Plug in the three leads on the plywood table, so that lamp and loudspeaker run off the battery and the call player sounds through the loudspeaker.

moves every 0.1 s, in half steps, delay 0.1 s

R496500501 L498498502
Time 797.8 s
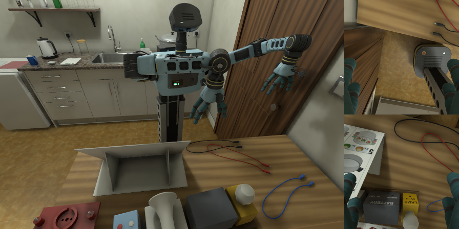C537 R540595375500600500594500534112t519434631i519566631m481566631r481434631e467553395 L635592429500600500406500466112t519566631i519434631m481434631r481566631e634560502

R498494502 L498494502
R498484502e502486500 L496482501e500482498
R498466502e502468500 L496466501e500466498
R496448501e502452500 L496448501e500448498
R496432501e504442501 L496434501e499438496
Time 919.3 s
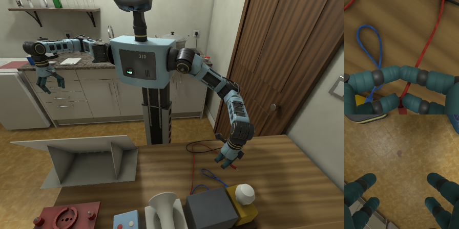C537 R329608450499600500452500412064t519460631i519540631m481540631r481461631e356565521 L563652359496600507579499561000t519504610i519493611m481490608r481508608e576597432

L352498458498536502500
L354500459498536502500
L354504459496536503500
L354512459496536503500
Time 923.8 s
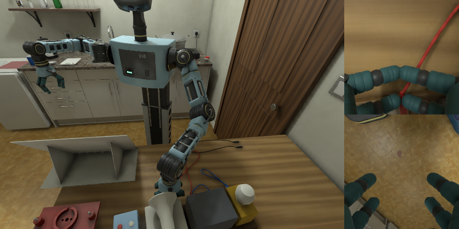C537 R329609451499600500452499412064t519460631i519540631m481540631r481461631e356565521 L501665328499600506600501509000t519504610i519493610m481492608r481508608e538607392

L507500481t500499498
L507500479
L505500480t500501499i500502498
L504500482t500501499i500502498
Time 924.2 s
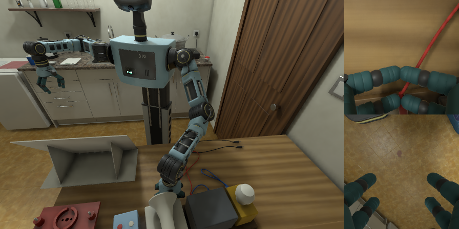C537 R329609451499600500452499412064t519460631i519540631m481540631r481461631e356565521 L502665327499600506600501509000t519505609i519492609m481492608r481507607e537606391

hold
hold
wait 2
L506500489
L505500493
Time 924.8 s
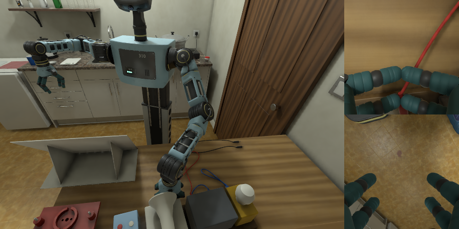C537 R329609452499600500452499412064t519460631i519540631m481540631r481461631e356565521 L502665327499600505600501509000t519506609i519493609m481491608r481507607e537606391

L504500499
L502500502
Lt500499499
L502498502
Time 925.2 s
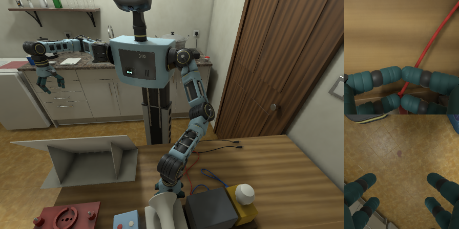C537 R329609451499600500452500412064t519460631i519540631m481540631r481461631e356565521 L502665327499600505600501509000t519506609i519493609m481491608r481507607e538607392

Li500502499
hold
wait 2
Lt500503500i500498500m500497500r500503501
L502500502t500511501i500490501m500492501r500509502
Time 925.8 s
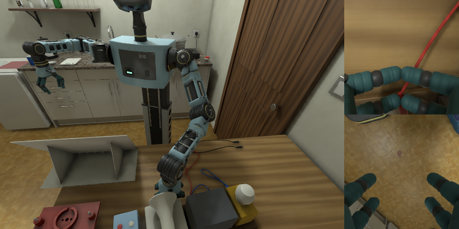C537 R329609450499600500452500412064t519460631i519540631m481540631r481461631e356565521 L502665327499600506600501509000t519506608i519493609m481491608r481507607e538607392

Lt500515501i500485501m500489501r500512502
Li500487500
hold
Lt500502500i500497500r500503500
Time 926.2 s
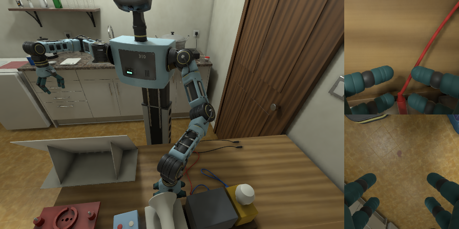C537 R329609450499600500452500412064t519460631i519540631m481540631r481461631e356565521 L502665327499600506600501509021t519519609i519482610m481483609r481517609e538607392

hold
L502498502t500499500
L502492502i500501500
L503484504
L512470514498496500500t500499500
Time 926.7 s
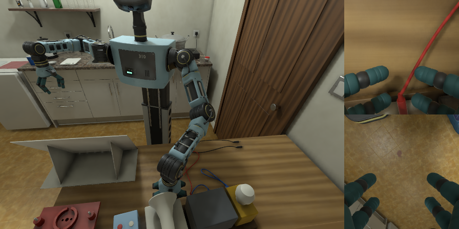C537 R329609450499600500452500412064t519460631i519540631m481540631r481461631e356565521 L502665327499600506600501509026t519521609i519479609m481480609r481520609e538607392

L525460523498490500500i500501500
L543452542498478500500
L563448557496468499500
L583448573496460499500
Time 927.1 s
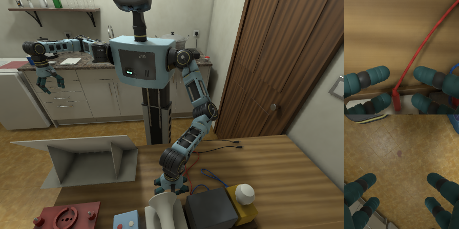C537 R329609450499600500452500412064t519460631i519540631m481540631r481461631e356565521 L504660330499600504599501514024t519520609i519480609m481480609r481520609e543607394

L598450584494452497500
L607456591494448497500
L610464595494446497500e602472600
L612474598497446496500e595464607
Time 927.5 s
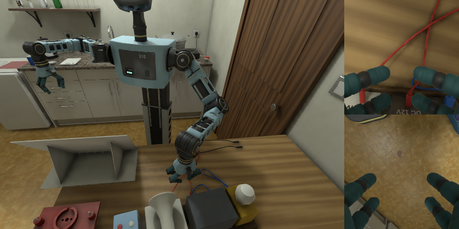C537 R329609450499600500452500412064t519460631i519540631m481540631r481461631e356565521 L518652341499600500593501536024t519520609i519480609m481480609r481520609e559605406

L612482598497446496500e584462616
L612488598497446496500e567466622
L614494598497446494500e545480631
L616496600497446494500
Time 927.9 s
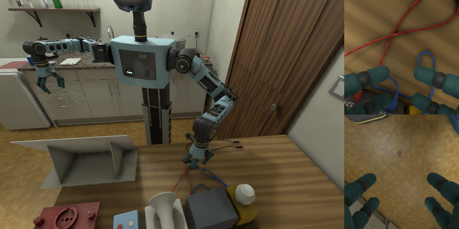C537 R329609450499600500452500412064t519460631i519540631m481540631r481461631e356565521 L535649356500600497579502561024t519520609i519480609m481480609r481520609e572600424

L618498600497444492500
L620500601497444490500
L622500601499444490500
L622502603499442490500
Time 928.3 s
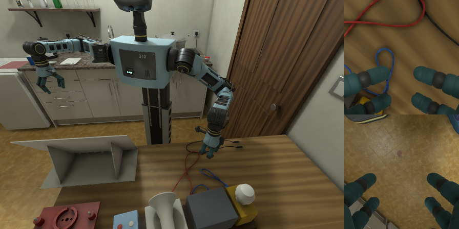C537 R329608451499600500452500412064t519460631i519540631m481540631r481461631e356565521 L552648371503600494559503581024t519520609i519480609m481480609r481520609e574601446

L622502603499442490500
L620502603501442490500
L618502600501444490500
L618502600501444490500
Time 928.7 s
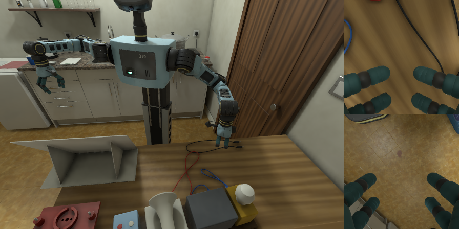C537 R329608451499600500452500412064t519460631i519540631m481540631r481461631e356565521 L570648386508600495532502595024t519520609i519480609m481480609r481520609e569601464

L616504600501444490500
L609504593501448490500e455510549
L596504583503454490500e457518533
L574504566503464492500
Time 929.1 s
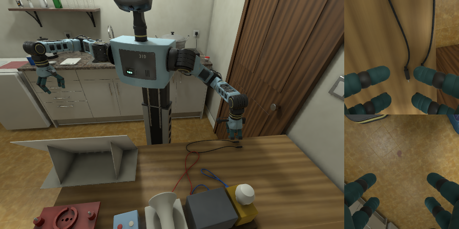C537 R329608451499600500452499412064t519460631i519540631m481540631r481461631e356565521 L587649400513599498504501600024t519520609i519480609m481480609r481520609e562601475

L554504548503474494500
L533502529503484496500
hold
L507502507500496498500
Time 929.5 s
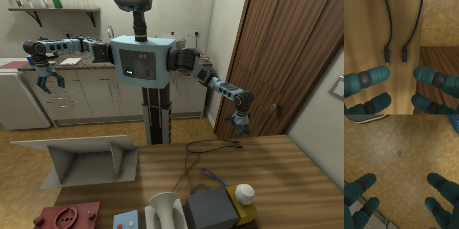C537 R329608451499600500452499412064t519460631i519540631m481540631r481461631e356565521 L597649409516599502488500599024t519520609i519480609m481480609r481520609e558603478

hold
hold
hold
hold
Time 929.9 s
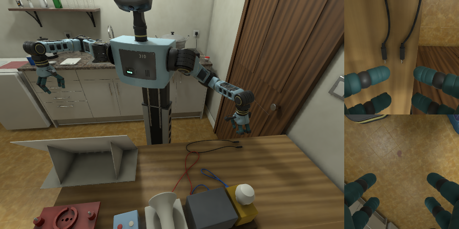C537 R329608451499600500452499412064t519460631i519540631m481540631r481461631e356565521 L598649410517598502486500599024t519520609i519480609m481480609r481520609e558603478

hold
L498500498
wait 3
L496512497499500506500t500499500i500501500m500501500r500499500
L492524497498500512500t500496498i500506497m500505497r500494497
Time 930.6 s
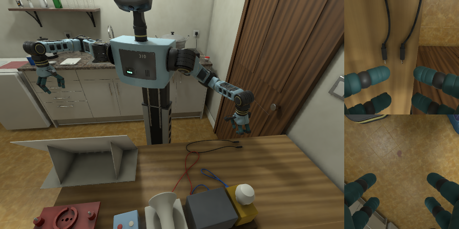C537 R329608451499600500452499412064t519460631i519540631m481540631r481461631e356565521 L598649410517598502486500599024t519520609i519480609m481480609r481520609e558603478

L484546498497500522500t500497500i500503500m500503500r500497500
L478566497496500532500t500495497i500507496m500507496r500493496
L474582497495498538500t500500501i500500501m500499501r500500501
L472590496495498540500m500499501
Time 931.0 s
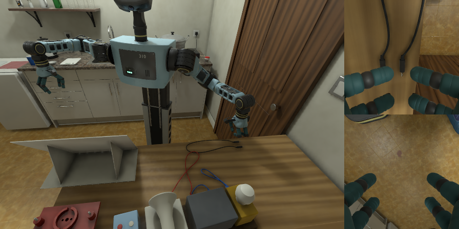C537 R329608451499600500452499412064t519460631i519540631m481540631r481461631e356565521 L595656409505600501486500599014t519516608i519485607m481485607r481515607e557605477

L474588497496500534500m500498502
L480580497497500526500
L488566498498500516500
L494552499
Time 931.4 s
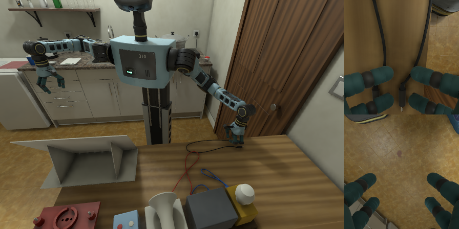C537 R329608451499600500452499412064t519460631i519540631m481540631r481461631e356565521 L591670409488599499486500599017t519517609i519484609m481483609r481516609e556608473

L498536500
L498522500
L500512500
hold
